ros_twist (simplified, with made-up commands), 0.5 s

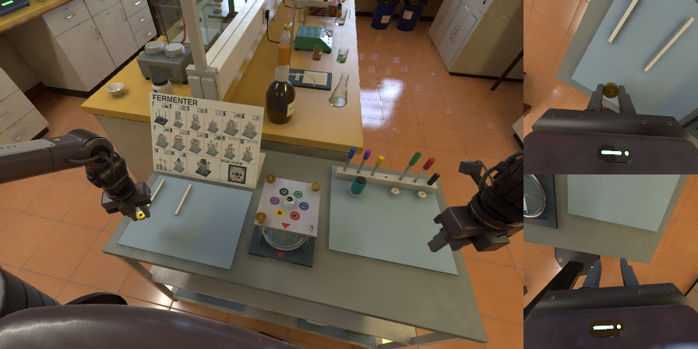R 430 -278 272, 0 0 -100, 36 -93 0, 34. L 370 484 100, 0 1 -100, 58 -82 0, 26. Base. Camera 127 24 751, 60 18 -78, 29 -96 0

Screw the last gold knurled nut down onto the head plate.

right_twist: {linear: {x: 0.001, y: -0.001, z: -0.001}, angular: {x: 0.00, y: 0.00, z: 0.00}}
right_gripper: {position: 0.034}
left_twist: {linear: {x: 0.035, y: -0.261, z: 0.092}, angular: {x: -0.01, y: 0.00, z: 1.15}}
left_gripper: {position: 0.000}
cmd_vel: {linear: {x: 0.000, y: 0.000}, angular: {z: 0.000}}
